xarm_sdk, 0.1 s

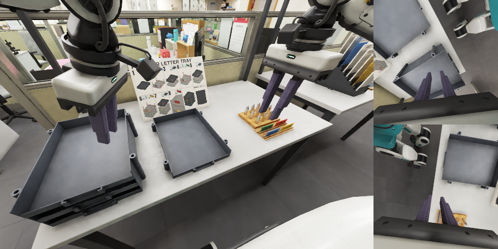R 351 -371 236, 0 1 -100, 100 3 0, 28. L 427 70 236, 16 27 -95, -92 40 -4, 28. Base. Head -21 41. Camera 149 -30 458, 70 -27 -66, -36 -93 0
right.set_servo_cartesian([351.1, -371.2, 235.8, -179.9, -0.6, 91.8])
right.set_gripper_position(186)
left.set_servo_cartesian([427.4, 70.4, 235.9, -177.7, 18.2, -112.9])
left.set_gripper_position(184)
base.move(0.0, 0.0, 0.0)
head.move(-21.1, 41.0)

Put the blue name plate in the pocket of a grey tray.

right.set_servo_cartesian([359.6, -396.9, 216.1, -180.1, -0.3, 91.8])
left.set_servo_cartesian([441.3, 97.9, 228.0, -169.8, 19.2, -97.9])
base.move(-0.2, 0.0, 0.0)
head.move(-21.2, 41.1)
